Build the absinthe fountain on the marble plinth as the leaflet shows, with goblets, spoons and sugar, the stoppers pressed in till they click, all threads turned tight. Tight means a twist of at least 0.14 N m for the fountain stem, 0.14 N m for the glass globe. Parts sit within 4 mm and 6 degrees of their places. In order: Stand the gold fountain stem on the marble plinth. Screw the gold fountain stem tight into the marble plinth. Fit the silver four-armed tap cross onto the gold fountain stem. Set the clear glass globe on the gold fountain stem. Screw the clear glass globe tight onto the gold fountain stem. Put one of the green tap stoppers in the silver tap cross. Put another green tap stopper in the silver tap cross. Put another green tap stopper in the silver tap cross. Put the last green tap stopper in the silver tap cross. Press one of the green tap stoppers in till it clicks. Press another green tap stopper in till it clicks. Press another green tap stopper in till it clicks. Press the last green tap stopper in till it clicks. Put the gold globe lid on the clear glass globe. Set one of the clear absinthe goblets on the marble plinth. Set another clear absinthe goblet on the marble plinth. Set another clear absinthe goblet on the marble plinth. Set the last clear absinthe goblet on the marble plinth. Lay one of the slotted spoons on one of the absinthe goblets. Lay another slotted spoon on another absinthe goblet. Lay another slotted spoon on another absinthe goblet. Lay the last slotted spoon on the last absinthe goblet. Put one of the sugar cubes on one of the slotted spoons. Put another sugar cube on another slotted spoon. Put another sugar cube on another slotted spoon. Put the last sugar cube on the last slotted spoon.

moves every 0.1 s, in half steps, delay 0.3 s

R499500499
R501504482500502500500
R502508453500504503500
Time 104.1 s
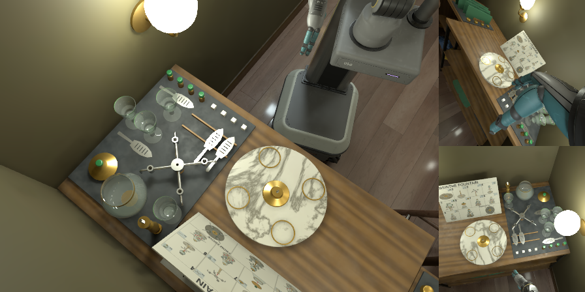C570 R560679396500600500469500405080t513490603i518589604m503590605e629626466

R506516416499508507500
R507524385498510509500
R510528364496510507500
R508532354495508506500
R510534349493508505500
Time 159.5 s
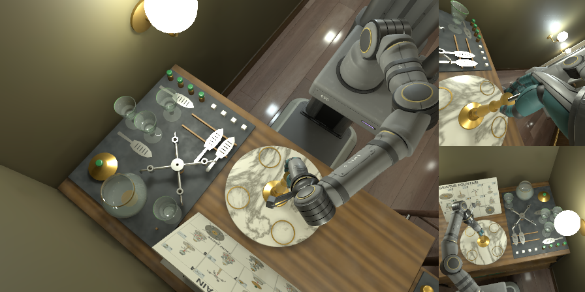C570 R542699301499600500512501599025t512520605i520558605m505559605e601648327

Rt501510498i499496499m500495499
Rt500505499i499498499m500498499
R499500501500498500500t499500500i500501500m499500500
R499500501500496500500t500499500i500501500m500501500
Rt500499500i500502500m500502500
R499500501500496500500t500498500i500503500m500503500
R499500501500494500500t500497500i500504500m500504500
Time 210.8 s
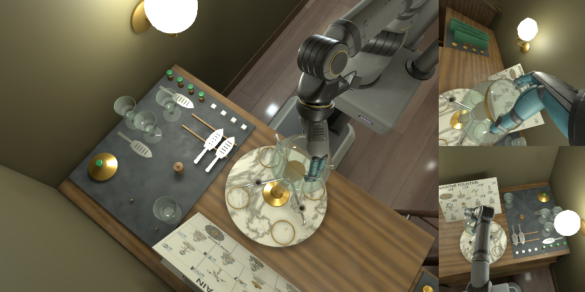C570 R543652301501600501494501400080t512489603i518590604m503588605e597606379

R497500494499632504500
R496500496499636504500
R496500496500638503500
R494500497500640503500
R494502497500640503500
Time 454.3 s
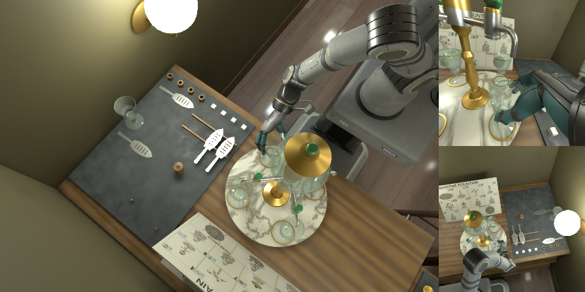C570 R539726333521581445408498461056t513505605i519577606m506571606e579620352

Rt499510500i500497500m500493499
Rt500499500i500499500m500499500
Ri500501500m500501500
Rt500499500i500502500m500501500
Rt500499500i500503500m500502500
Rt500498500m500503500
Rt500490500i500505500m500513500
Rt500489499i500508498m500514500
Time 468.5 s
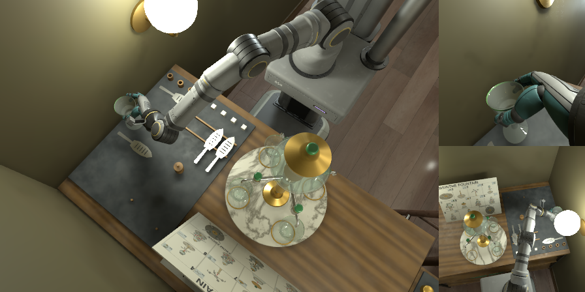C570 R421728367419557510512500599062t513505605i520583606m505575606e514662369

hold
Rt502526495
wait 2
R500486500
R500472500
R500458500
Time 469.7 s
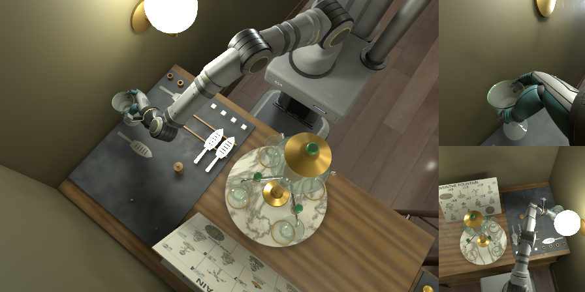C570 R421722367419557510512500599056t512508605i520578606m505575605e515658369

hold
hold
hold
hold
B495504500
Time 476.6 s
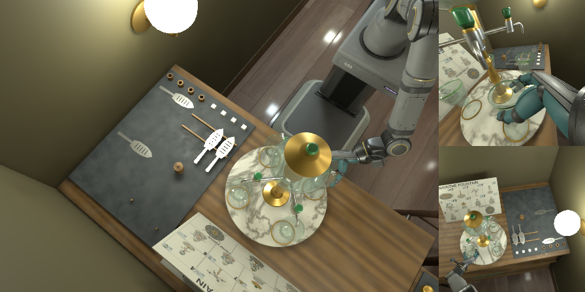C570 R573724307458558431421514560056t511508604i520578606m504576605e611631369

R497504503504500504500
R503502500508500510500
R508504494509500514500
R512504492511500515500
R514504491509500514500
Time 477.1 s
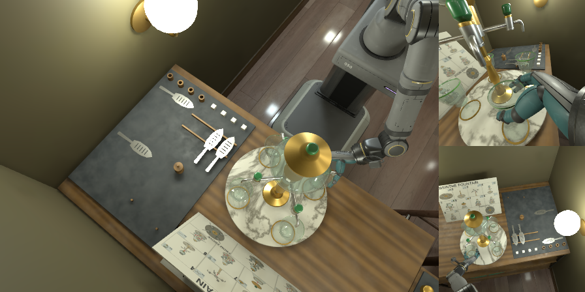C570 R572726307457558431421513560056t512508604i520578606m504575605e610633369

R512504492509500511500
hold
hold
R500500500
hold
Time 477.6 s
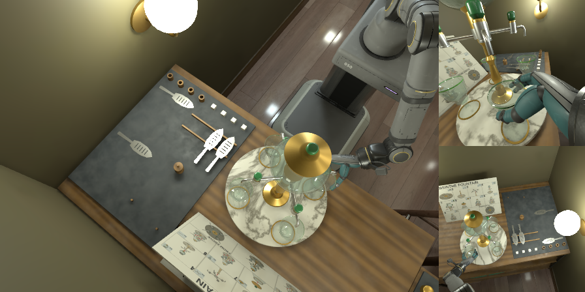C570 R574727305452559435420502561056t512508604i520578606m504575605e613636365

hold
Rt501513499i500496501m500493500
Rt500499500i500499500m500499500
Ri500501500m500501500
Rt500499500i500502500m500502500
Rt500499500i500503500m500502500
Rt500498500i500503500m500503500
Rt500490500i500507499m500508500
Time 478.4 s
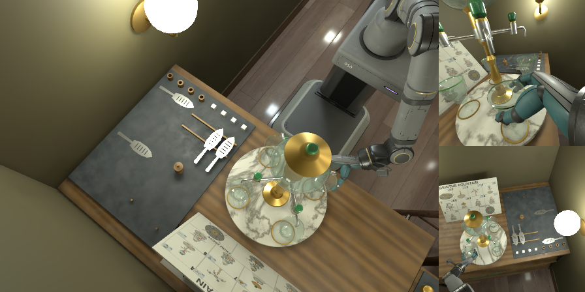C570 R575727305451559436420500561060t512505604i520579606m505577605e613637365

Rt501485499i500507498m500511500
Rt501489499
Rm501503499
Rt500499500m501500500
Ri500504499
hold
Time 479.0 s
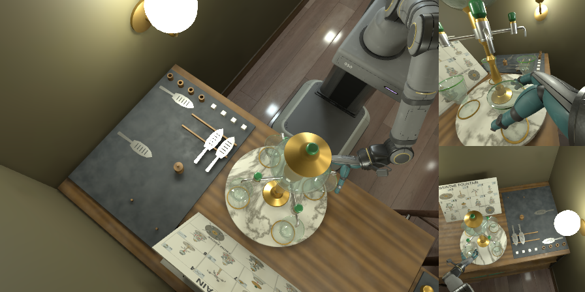C570 R575727305451559436420500561080t513493604i520588605m505587606e613637365

hold
Ri500501500
Ri500499500
hold
hold
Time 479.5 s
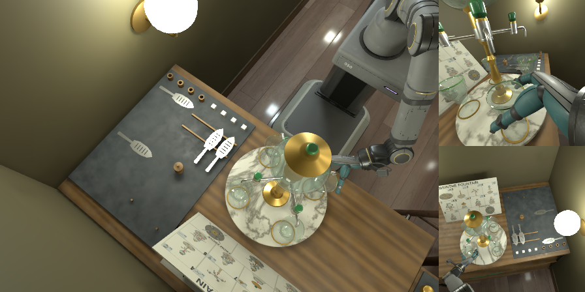C570 R575727305451559436420500561080t513491604i520590604m506588605e613637365

R508488512
R518476527i500504499
R532462542
R537456552i500502499
R534456549e509454535
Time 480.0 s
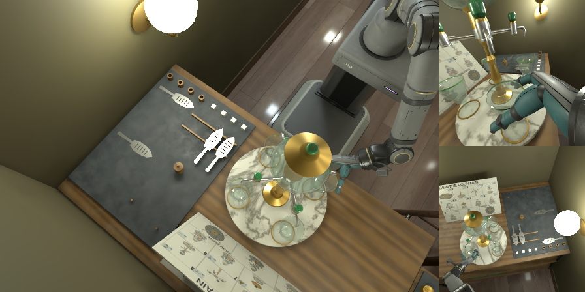C570 R575727306451559436420500561080t513491604i520586605m506588605e613637365

R527464541
R517476526
Ri500503499
hold
hold
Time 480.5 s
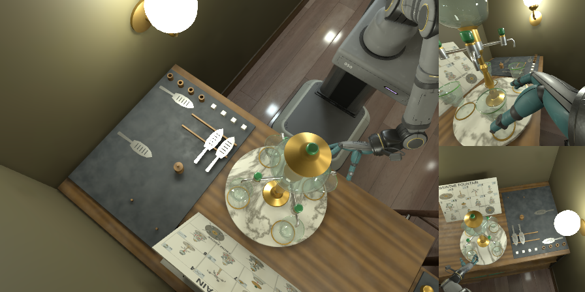C570 R581719314451559435420501560080t513491604i520585606m506588605e616628371

R499500501
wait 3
Ri499502499m499494500
Ri497502499m498475495
Rt500499500i495503499m499456478
Ri495504498m500458465
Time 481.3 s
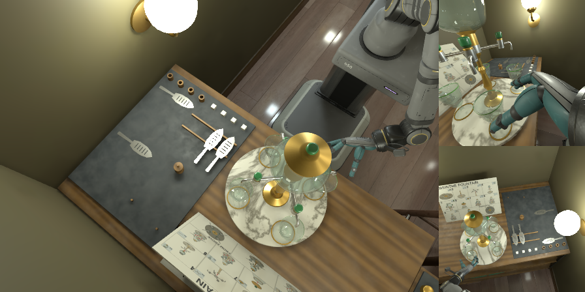C570 R583718316451559436420500561080t513491604i520586605m506588605e616626372

Rm499475467
Rt500499500i498504499m500491481
Ri498503499
Ri499503499m501499495
R496498504500502500500t500503501i499498501m501500495
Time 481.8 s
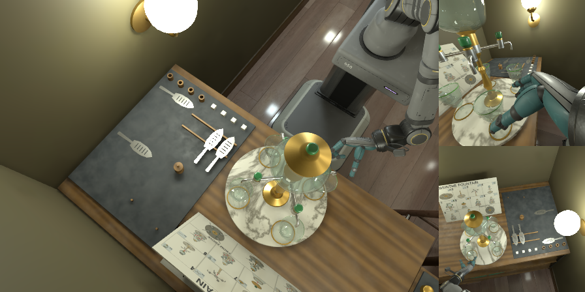C570 R583718316451559436420500561059t513490603i514586605m504537570e616626372

R487496526503508500500t500508501i500492501
R477494552507518498500t500511498i500489497
R461492581511530494500t500513492i500488491
R452492600515540492500t500511487i500489486
R446496607515544489500t501508493i500496497
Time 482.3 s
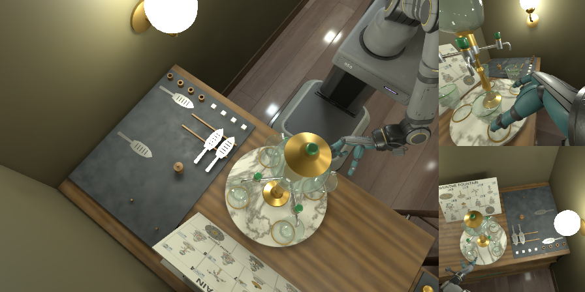C570 R582717318450559437422500562052t513495604i513583605m506537562e616626372

R443500608516548488500t500507499i501494499m500500498
R441506603516548485500t500501497i500499497m499500500
R441508601515548481500t499501499i500498498
R438512598513546480500t500506499i500494499m500500499
R437512597512546478500t500499498i500501498m500500501
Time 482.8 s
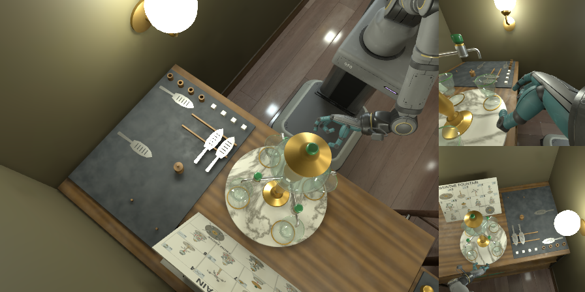C570 R573717336440567456439498579031t513509595i513570597m506537562e613622378

R432516595512546475500t500502498i500499498m501500500
R431518594509544473500t500497498i500504498m500500501
R428520594507544471500
R424520596504544471500t500498499
R421522596503542470500
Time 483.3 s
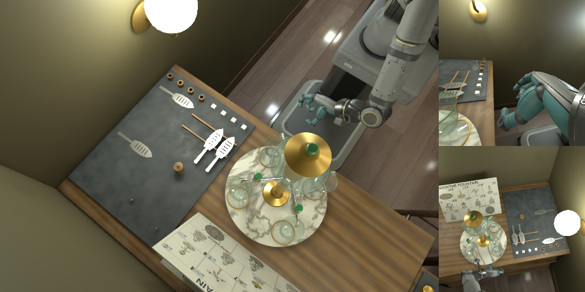C570 R560720359442580485470496595027t513512592i513567592m505537562e606620383

R418524596500542470500
R417526592498540469500
R418528588497540470500
R427524574496534475500
R442520558496526480500
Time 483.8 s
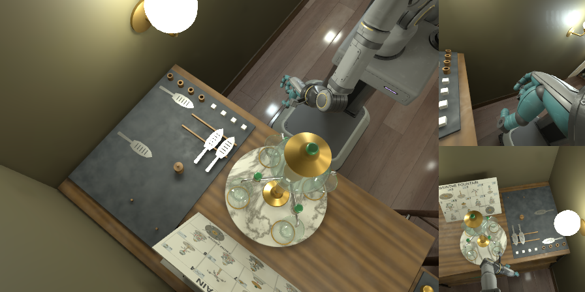C570 R545725379457590502499497600030t513510591i513569591m505537562e596622390

R464512537497516489500
hold
hold
hold
hold
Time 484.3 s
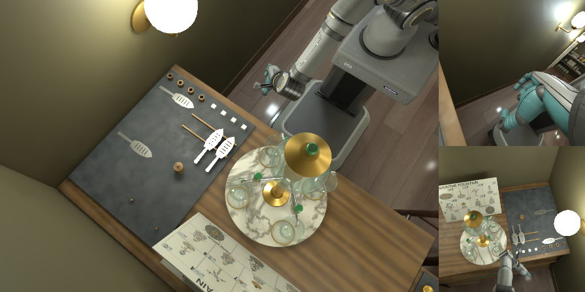C570 R534729391472596507518498598030t513510591i513569591m505537562e586628395

hold
hold
hold
R501500499
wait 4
B502499500
B511494500
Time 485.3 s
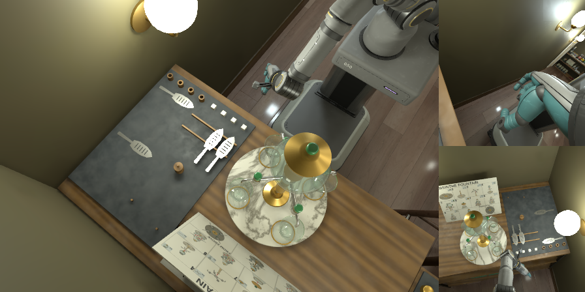C570 R534729392473596507519499598030t513510591i513569591m505537562e585628396

B523488500
B536481499
B545476499
B551472499
B553471500
B553471500
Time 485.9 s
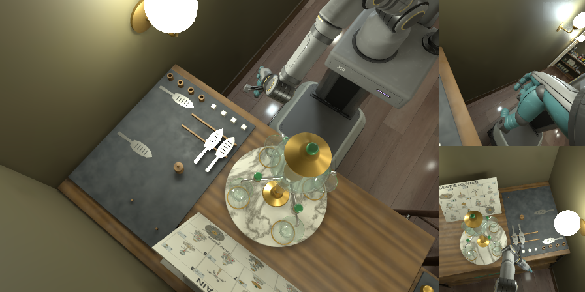C570 R527729389472596507519499598030t513510591i513569591m505537562e576628392

B550473499
B543477499
B533482500
B522488500
B510495500
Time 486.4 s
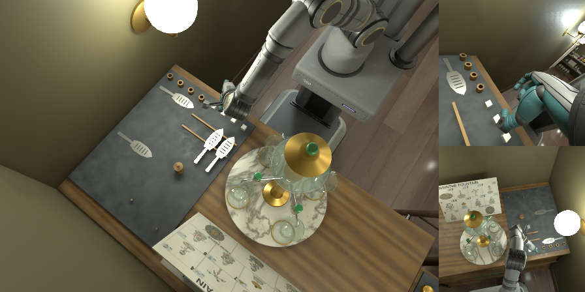C570 R495730375473596507519499598030t513510591i513569591m505537562e547628379

hold
hold
hold
hold
R484506512498506496500
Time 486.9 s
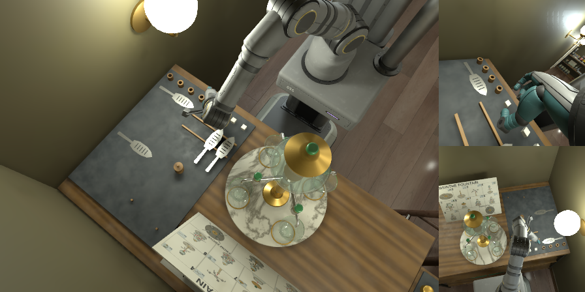C570 R484730370473596507519499598030t513510591i513569591m505537562e536628374

R469512526498514490500
R447520541495522485500
R432528551492530479500
R421534555490534478500
R416538556489536476500
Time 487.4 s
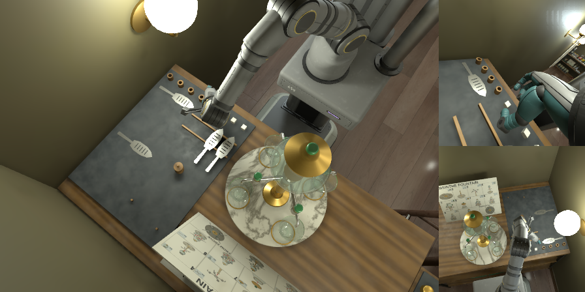C570 R483730371475596507522499598030t513510591i513569591m505537562e535630375

R418540555489536476500
R423538549489534479500
R437532540489528485500
R453526528491520489500
R470516518494514495500
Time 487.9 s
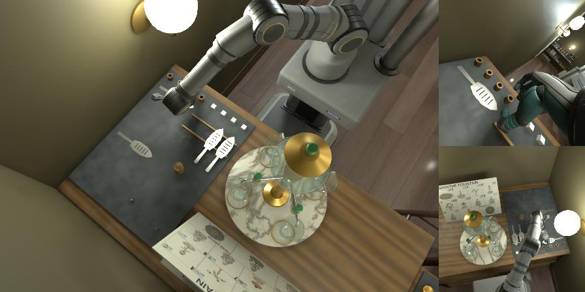C570 R470736381489599506541499591030t513510591i513569591m505537562e522646381

R483508509
hold
R496500502
hold
hold
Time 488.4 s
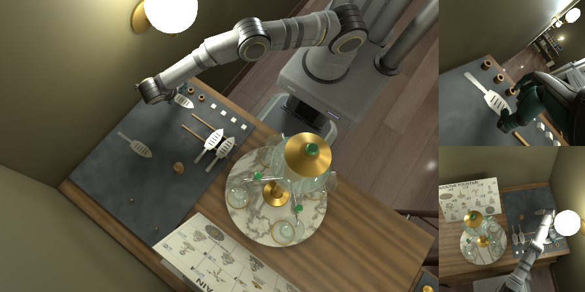C570 R460742388500600500556500583030t513510591i513569591m505537562e517665384

hold
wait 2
R500518506
R501534511
R501546511
R499546510
